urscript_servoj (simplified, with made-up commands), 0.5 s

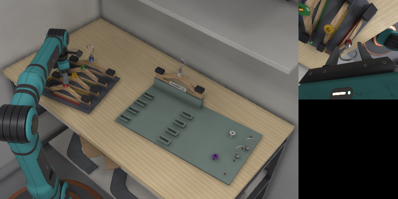R joints -24 -15 115 0 79 -117, 465 180 148, 1 0 -100, -62 -78 0, 56. Camera -612 -798 1376, 65 32 -69, 46 -89 3
servoj([-0.4205, -0.2573, 2.0077, -0.0028, 1.3841, -2.0493])
rq_move(126)

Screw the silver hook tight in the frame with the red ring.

servoj([-0.4200, -0.2546, 2.0057, -0.0036, 1.3873, -2.9562])
